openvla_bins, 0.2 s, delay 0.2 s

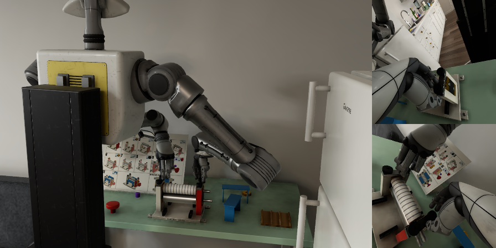R 62 226 1571, -2 98 21, -37 -20 91, 32, tips 15 26 134, 26 74 135, 6 75 135, -11 44 67. L -97 218 1604, 0 98 21, -36 -19 91, 32, tips 15 -27 134, 26 -76 135, 7 -74 134, -11 -43 67. Base. Camera 707, 1 -98 -21

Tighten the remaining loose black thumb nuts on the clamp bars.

128 128 128 129 108 122 76 128 128 128 128 128 128 128 128 128 128 128 129 128 128 128 128 128 128 76 128 128 128 128 128 128 128 128 128 128 128 128 128 128 128
